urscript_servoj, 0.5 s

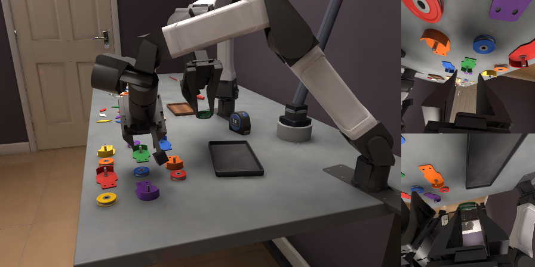R joints 43 5 107 31 64 -27, 312 16 121, 9 69 -72, -98 17 5, 35. L joints 28 43 65 57 50 -66, 462 1 52, -12 -66 -74, 99 -16 -1, 45. Camera 637 665 323, -41 -85 -34, -90 44 0
servoj([0.7543, 0.0798, 1.8717, 0.5489, 1.1088, -0.4672]) # right
rq_move(136) # right
servoj([0.4820, 0.7493, 1.1357, 0.9904, 0.8756, -1.1506]) # left
rq_move(102) # left

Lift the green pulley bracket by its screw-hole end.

rq_move(170) # right
servoj([0.5071, 0.8000, 1.1076, 0.9465, 0.8766, -1.1380]) # left
